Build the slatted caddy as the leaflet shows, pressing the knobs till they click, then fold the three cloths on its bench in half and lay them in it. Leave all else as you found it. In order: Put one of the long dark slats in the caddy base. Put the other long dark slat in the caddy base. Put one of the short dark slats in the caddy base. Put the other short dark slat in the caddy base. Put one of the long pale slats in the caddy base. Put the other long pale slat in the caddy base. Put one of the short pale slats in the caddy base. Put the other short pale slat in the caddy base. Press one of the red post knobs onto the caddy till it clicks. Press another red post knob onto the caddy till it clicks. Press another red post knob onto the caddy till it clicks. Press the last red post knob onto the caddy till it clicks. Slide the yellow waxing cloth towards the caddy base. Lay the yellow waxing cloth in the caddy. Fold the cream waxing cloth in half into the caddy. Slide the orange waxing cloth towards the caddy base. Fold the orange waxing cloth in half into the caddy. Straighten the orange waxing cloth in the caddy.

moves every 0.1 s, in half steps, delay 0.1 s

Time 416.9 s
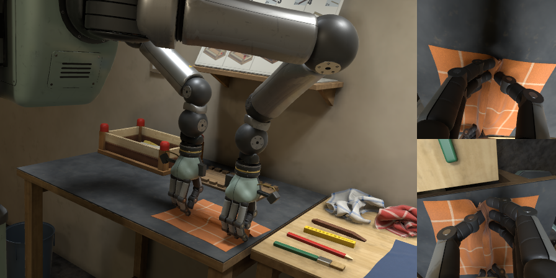C513 R531612495499600498435498424002t500491643i523508645m500511646r477510646e551495441 L496611526499600499561501579002t500521644i523504645m500501646r477486646e450498568

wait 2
Rt500506498i500497499m500495499r500496499 Lt500491497i500502499m500505498r500502499
R500500500t500507497m500494498r500495498 L496500499t500490497r500503499
R500498500t500507497
Rt500507497i500498499m500493498 L496498501t500490496i500502499m500506497
R498496500
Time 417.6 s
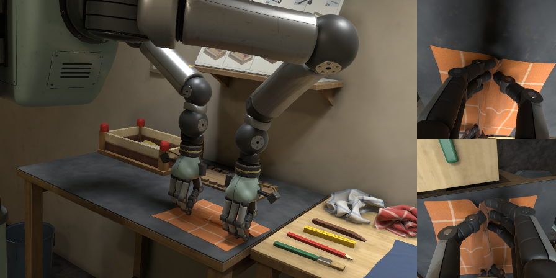C513 R531612495499600498435498424001t500492642i523506645m500511646r477506644e551495440 L496611526499600499561501579001t500520644i523505644m500501646r477489645e450498568

Rr500498500
Ri500499500
hold
Rt500507497i500499500
hold
Ri500499500m500492498
hold
Ri500499500
Rr500498500
Ri500499500
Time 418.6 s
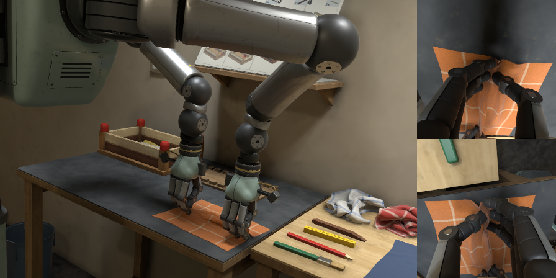C513 R531612495500600498435498424000t500493643i523504644m500511647r477504645e551495440 L495611526499600499561501579000t500518643i523505644m500500646r477489645e450498568

hold
Rt500508497i500499500m500492497
hold
R500498502500502500500m500491497 L496498499500502500500
R500496502500504500500r500498499 L496498499500506500500
R500494502500506500500t500508496i500499499 L496494499500508500500
R500490502500506500500 L497490497500510500500
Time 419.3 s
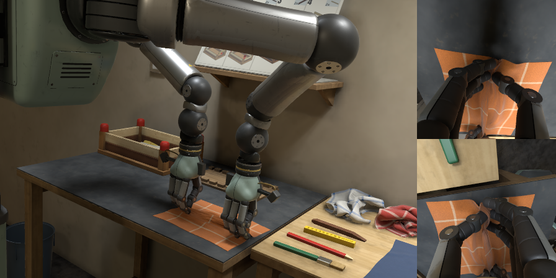C513 R531611495499600498433498425000t500494643i523504644m500511647r477504645e551495440 L495610526499600499564502577000t500518643i523505644m500500646r477489645e450498568

R500488502500504500500m500490497 L497488497498508500500t500492498r500501500
R498486502500504498500i500499500 L495488497498506500500
R498484502500502498500 L496484499
R498482502 L496482499
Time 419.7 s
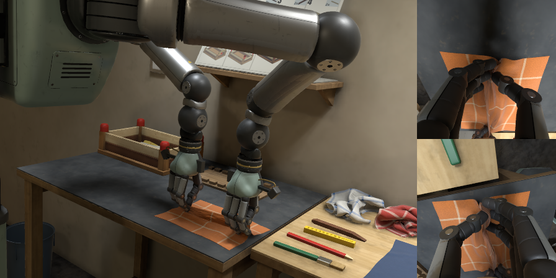C513 R532608496500600499431499428000t500494643i523502644m500511647r477503644e551494440 L495607526499600498568502573000t500517643i523505644m500499647r477490645e450495569

R498480500500498500500 L496480499502498498500
R498478500 L496480499
R498476500500498500500 L496478499500498500500r500501499
R498476500500498500500 L496476499t500492497
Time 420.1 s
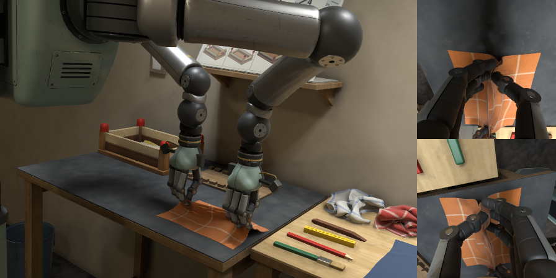C513 R532605496500600499432499427000t500494643i523502644m500511647r477503644e552492439 L495604525499600499567501574000t500517643i523505644m500499647r477490645e450493570

R498474502500498500500 L496476499500498500500r500501500
R498474502500498500500 L496476499
R500472502500496500500 L497474497500498500500
R498472502 L497472497500496500500
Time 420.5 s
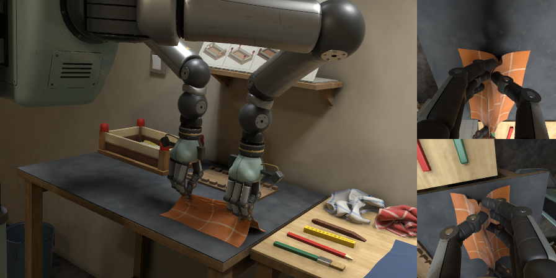C513 R532599496500600499434499425000t500494643i523502644m500511647r477503644e552489437 L494598525499600499566501575000t500517643i523505644m500499647r477491645e449490571

R498470502500498498500 L496470499500496500500
R500468500500496498500 L496470499500496500500
R500466502 L497470497500496500500
R500466502500496500500 L495468497
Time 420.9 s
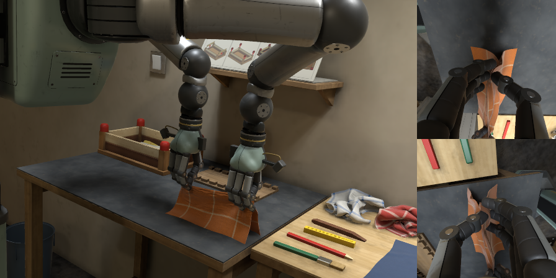C513 R532593497500600499435500424000t500494643i523502644m500511647r477502644e552486436 L494592525499600499564501577000t500517643i523505644m500499647r477491645e448487572

R500466500 L495466497500498498500
R500464502500496500500 L497464497500496498500
R498466502 L497466497502496500500
R498468502500498500500 L496468499
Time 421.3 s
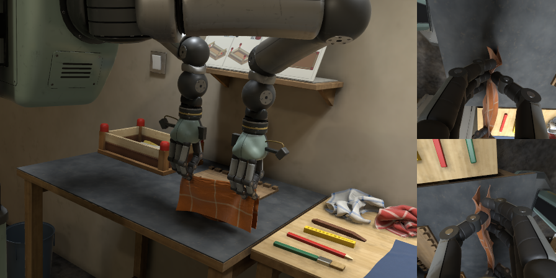C513 R533586497500600499437500422000t500494643i523502644m500511647r477502644e552483434 L494585524500600499562500579000t500517643i523506644m500499647r477491645e447483572

R498474502500498500500e498482502 L495476497500498500500
R500482502 L496482499e498490500
R498490502 Le500492498
hold
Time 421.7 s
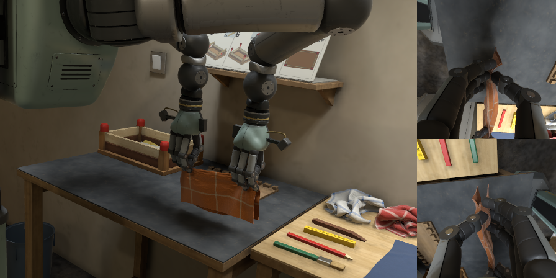C513 R533581497500600500438500422000t500494643i523502644m500511647r477502644e551479434 L494580524500600500561500579000t500517643i523506644m500499647r477491645e447480572

L496500499
R498498500
hold
hold
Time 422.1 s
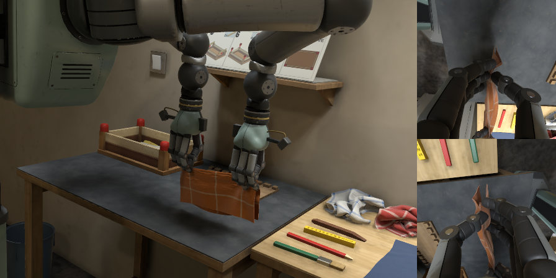C513 R533581498500600499438500422000t500494643i523502644m500511647r477502644e551479434 L494581524500600500561500579000t500516643i523506644m500499647r477491645e447479572

hold
hold
hold
hold
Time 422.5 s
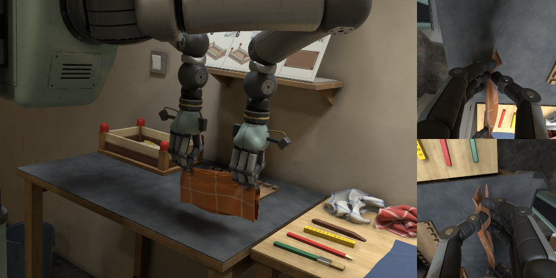C513 R533581498500600500438500422000t500494643i523502644m500511647r477502644e551479434 L494581524500600500561500579000t500516643i523506644m500499647r477491645e447479572

hold
hold
hold
B500502502
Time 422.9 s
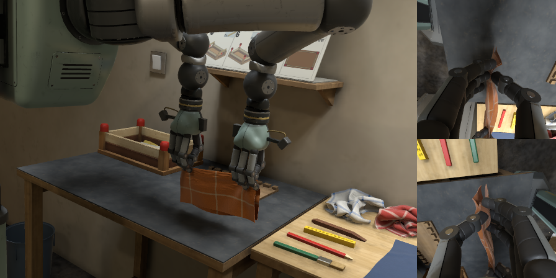C513 R533581498500600500438500422000t500494643i523502644m500511647r477502644e551479434 L494581524500600500561500579000t500516643i523506644m500499647r477491645e447479572

B501511512
R496498501500500498500 B503525527
B505539542
B505550554
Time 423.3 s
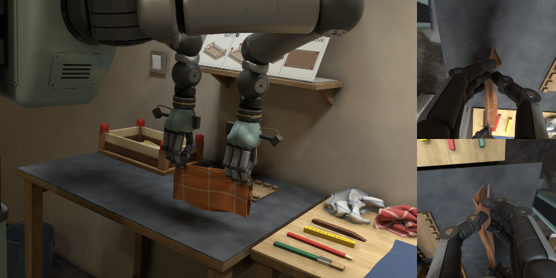C513 R524581513500600501444501417000t500494643i523502644m500511647r477502644e547479453 L483581536499600500555500584000t500516643i523506644m500499647r477491645e432479583

B505556560
B505555559
B504548552
B503535538
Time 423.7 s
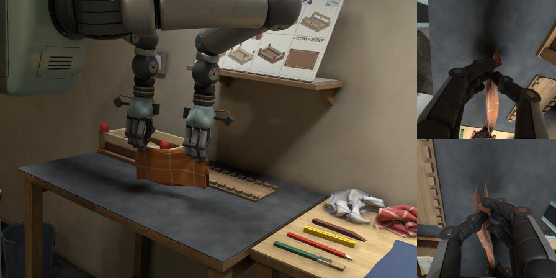C513 R499581549501600499458500409000t500494643i523502644m500511647r477502644e535479486 L455581565500600499541501591000t500516643i523506644m500499647r477491645e403479599

B502520523
hold
R510502494
hold
